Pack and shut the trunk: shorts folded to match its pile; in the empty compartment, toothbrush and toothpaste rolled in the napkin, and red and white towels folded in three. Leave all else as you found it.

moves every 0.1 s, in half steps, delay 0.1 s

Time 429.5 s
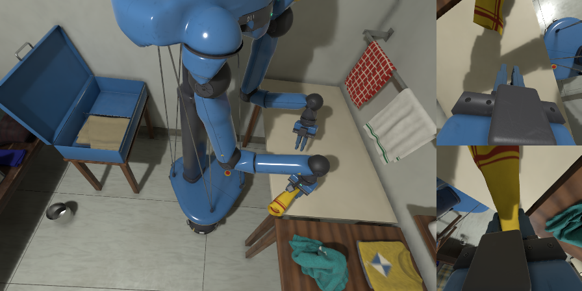C554 R603711345500600500570500428038e529676364 L619703397501591458420526554014e558680464

B497498487
B497498485
B497498484
B497498484
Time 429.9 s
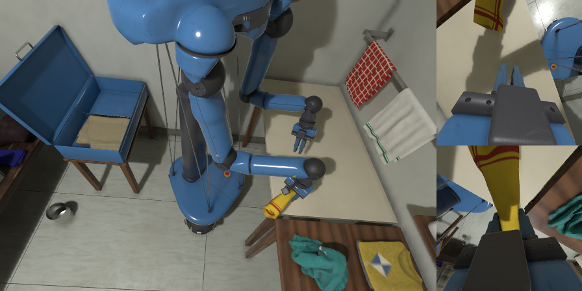C554 R598711341500600500566500425038e524676363 L616703393499591458423526558014e558680462

B497498484
B497498484
B497498484
B497498484
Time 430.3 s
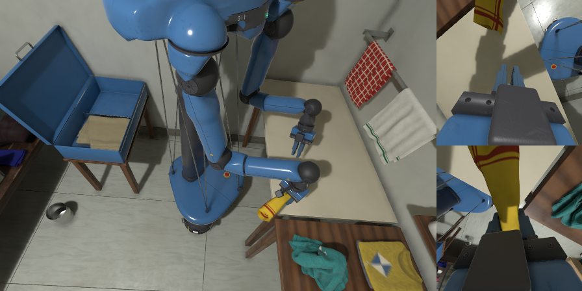C554 R592711337500600500563500422038e520676363 L613703388497591458426526562014e558680460

B497498485
B497498487
B497498488
B498498490
